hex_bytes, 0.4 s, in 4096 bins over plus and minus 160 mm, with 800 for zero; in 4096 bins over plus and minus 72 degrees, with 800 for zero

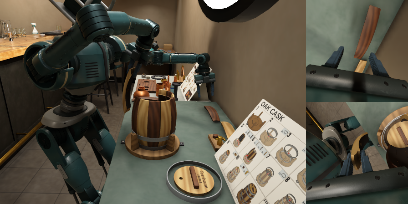R -86 226 934, -36 91 19, 82 41 -39, 20. L 325 401 1187, 17 98 -9, 98 -17 5, 66. Base. Camera 531, 1 36 93, 100 -4 0

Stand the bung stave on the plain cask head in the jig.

4D59257727287235C4FF28AC97D9917D388183165A800800800
